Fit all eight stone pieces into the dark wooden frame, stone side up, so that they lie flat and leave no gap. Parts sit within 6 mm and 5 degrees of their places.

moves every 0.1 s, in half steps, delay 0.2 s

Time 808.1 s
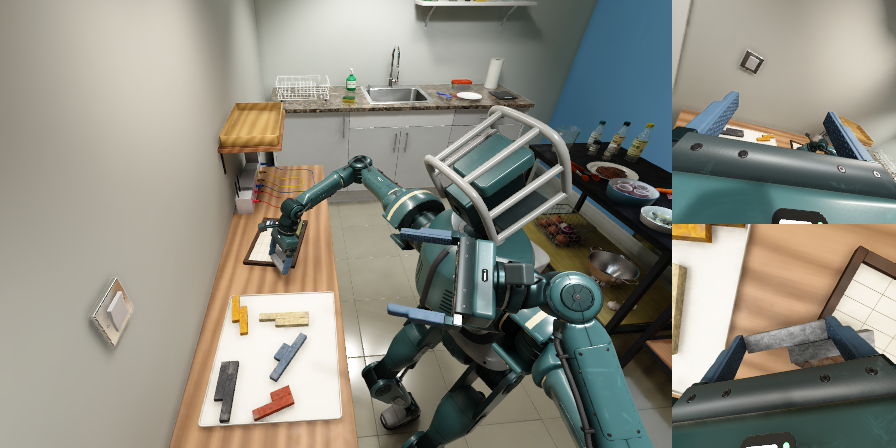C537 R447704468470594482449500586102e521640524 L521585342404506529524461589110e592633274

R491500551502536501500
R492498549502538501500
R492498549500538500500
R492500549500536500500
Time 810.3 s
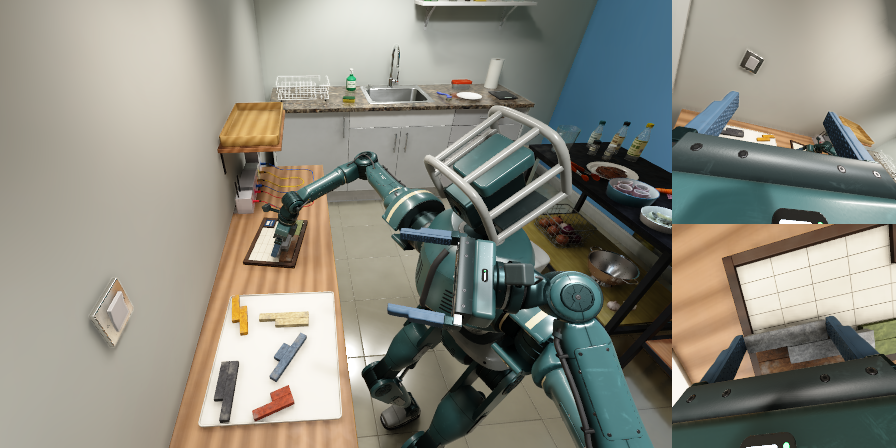C537 R442707494465594503510501600102e526637526 L521585342404506529524461589110e592633274

R500522500
R500520500
R502518501
R502516501
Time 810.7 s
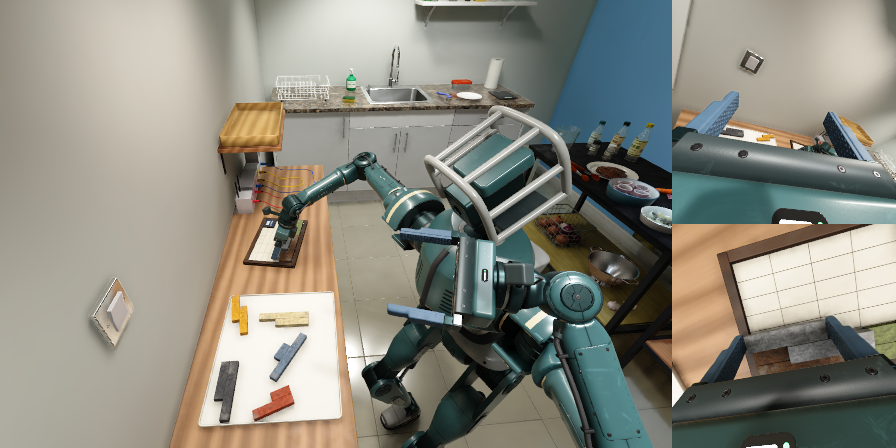C537 R442711494465594503510501600102e525638526 L521585342404506529524461589110e592633274

hold
R500502500
hold
hold
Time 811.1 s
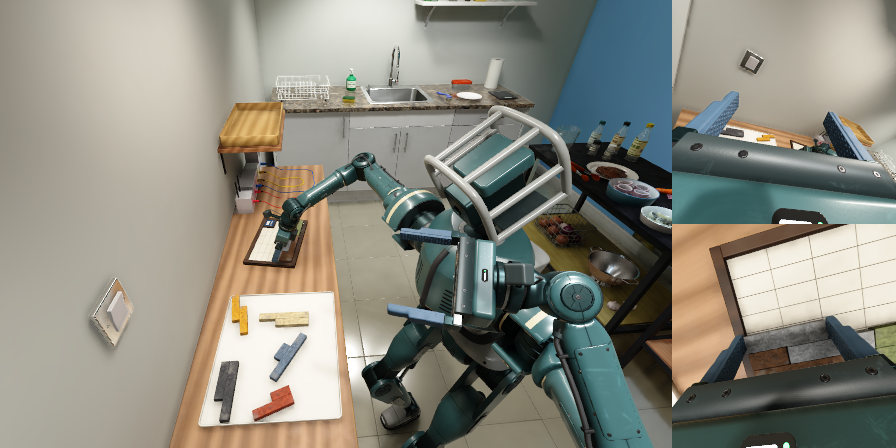C537 R442714494465594503510501600103e524638526 L521585342404506529524461589110e592633274

R500500500500500500510
hold
hold
hold
hold
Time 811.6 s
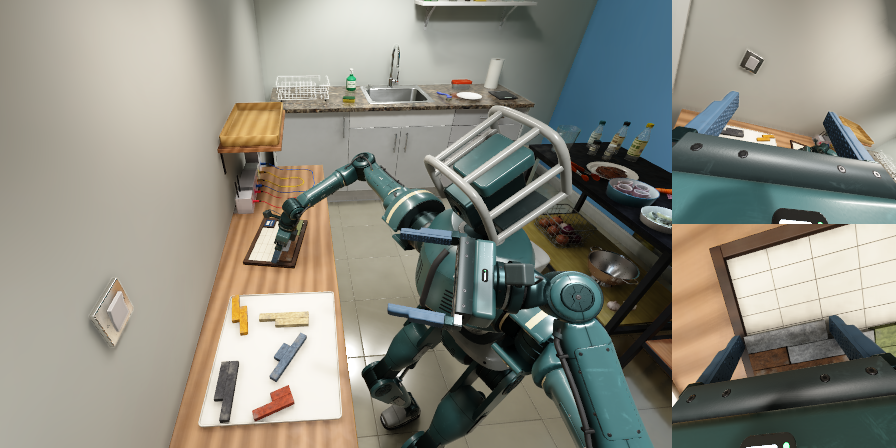C537 R442714494465594503510501600110e524638526 L521585342404506529524461589110e592633274

hold
R499486502
R499472497
R497462481
R494458463
R490464433500498500500
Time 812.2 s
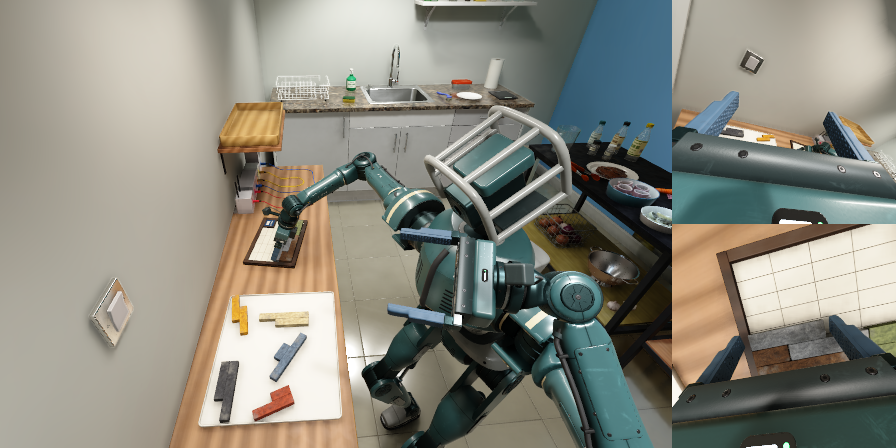C537 R442710494465594503510500600110e525638526 L521585342404506529524461589110e592633274

R487476409499496502500
R483488397499496502500
R484496395500496500500
R484500395500496500500e433526458
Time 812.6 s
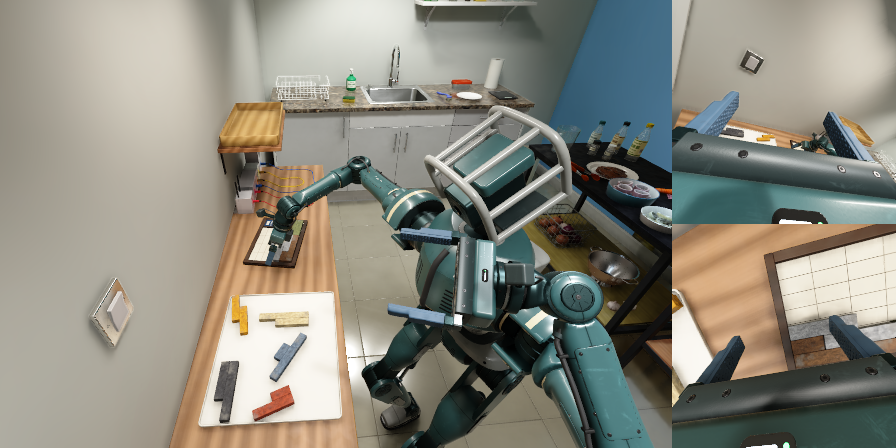C537 R440703478464593502508501600110e519641524 L521585342404506529524461589110e592633274

R484502395499496502500e434518452
R484500395499494502500e436518446
R484500395499494502500
R484500395499496502500
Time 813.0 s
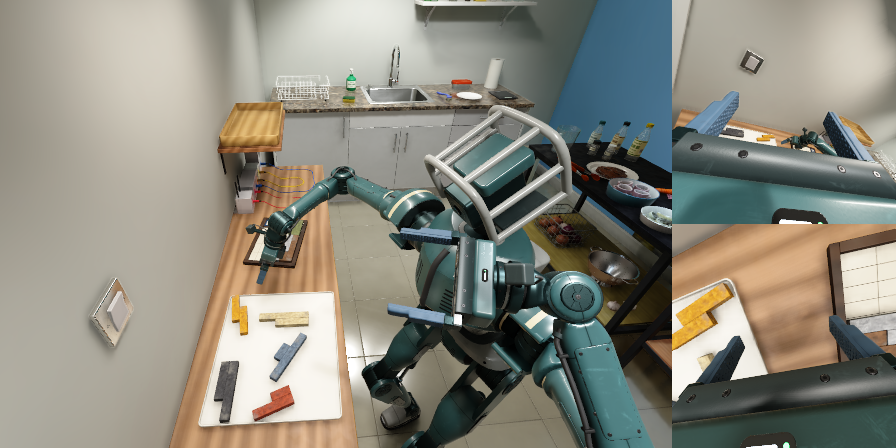C537 R436703455463593501505501600110e505646514 L521585342404506529524461589110e592633274

R484500395499496502500
R484500395499496502500
R484500395499496502500
R486500396499494502500
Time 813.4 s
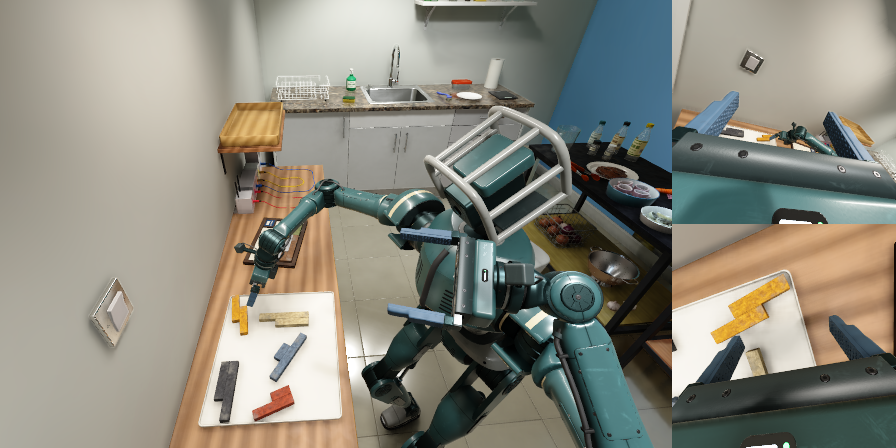C537 R433703432463593499501501600110e491651500 L521585342404506529524461589110e592633274

R486500396
R485502398502496501500
R484502395501494503500
R484500395499494502500
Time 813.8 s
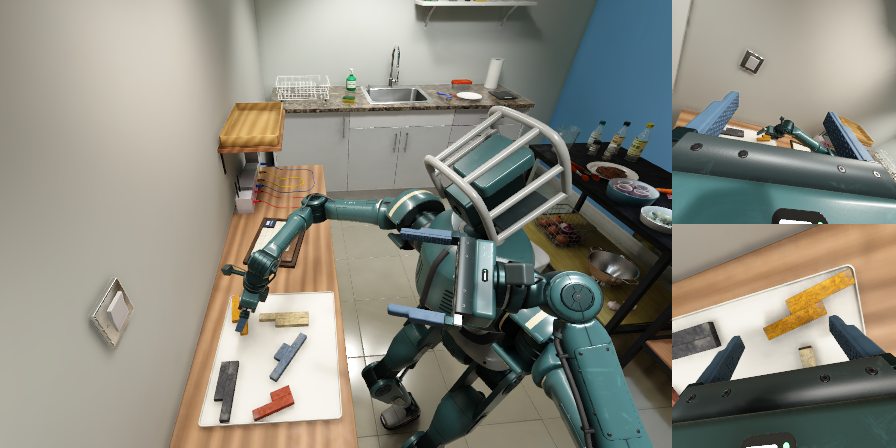C537 R429703409462592498498501600110e482654481 L521585342404506529524461589110e592633274

R486498396499496502500
R485498398499496502500
R484500400499496502500
R487502414499496502500
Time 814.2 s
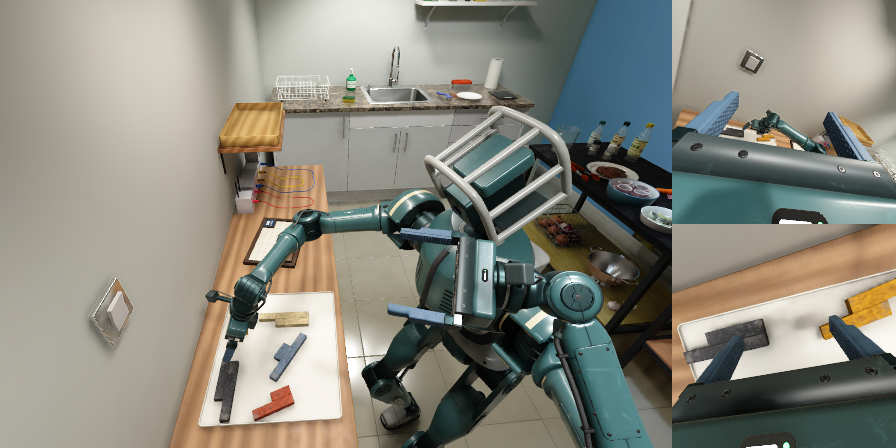C537 R426703389461592497495501600110e477655459 L521585342404506529524461589110e592633274

R490506431
R493510456
R497512477
R499510493
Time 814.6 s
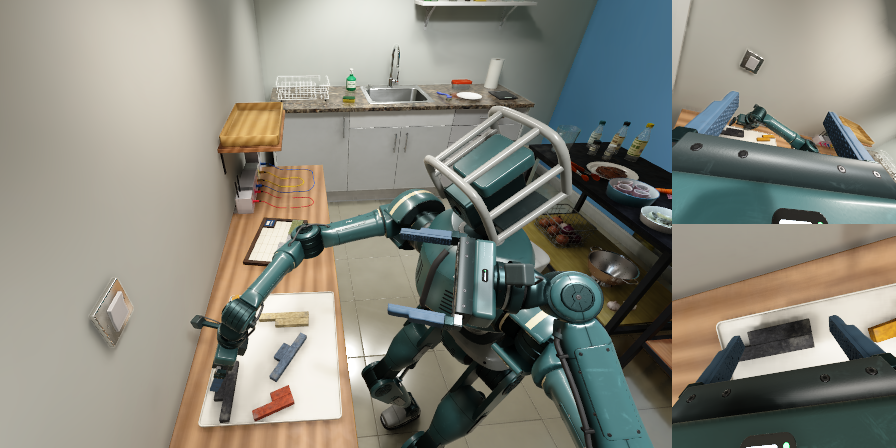C537 R423704369461592496493501600110e478654439 L521585342404506529524461589110e592633274

hold
hold
hold
R497510501
R497524501
